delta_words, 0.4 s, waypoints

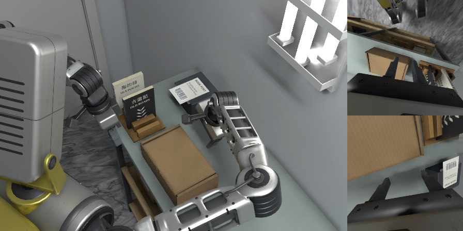R 75 975 734, -21 94 28, -44 -34 83, 83. L -177 900 663, 20 98 -8, -48 17 86, 35. Base. Camera 1073, -1 77 63, 100 1 0

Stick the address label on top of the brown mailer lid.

R left 8 down 2 away 23 tipaway 13 cw 1 tipleft 11 close 9 L right 0
